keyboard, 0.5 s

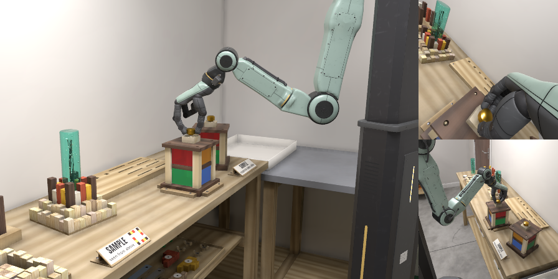R -63 286 1463, 2 100 4, -97 1 25, 24, tips 18 28 149, 31 71 150, 8 71 150, -14 52 67. Base. Camera 467, 0 21 98, 100 -1 0

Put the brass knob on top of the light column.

> d1 w3 e41 x15
